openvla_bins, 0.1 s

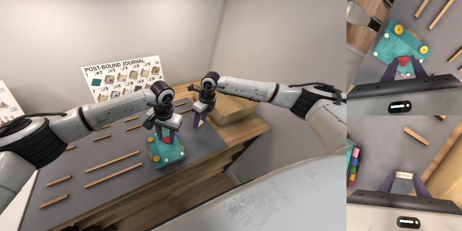R 148 41 647, 0 68 73, 72 -51 47, 59. L -33 111 540, 0 69 72, -93 -27 26, 48. Base. Camera 527, 0 -69 -73

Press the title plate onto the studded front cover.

126 122 119 128 129 129 96 124 123 123 128 128 128 95 128 128 128
